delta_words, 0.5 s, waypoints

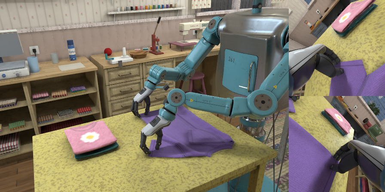R -35 531 1045, 1 100 1, -91 1 -41, 24, tips 15 27 124, 21 66 125, 4 67 125. L 7 531 747, 2 100 0, 91 -2 42, 23, tips 15 -28 124, 21 -66 125, 4 -66 125. Base. Camera 547, -2 38 92, 100 5 0

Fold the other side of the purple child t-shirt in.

R right 2 down 4 away 1 tipaway 0 close 9t500505500i500496500m500495500 L right 2 down 5 away 1 tipaway 0 close 9t500495500i500505500m500504501
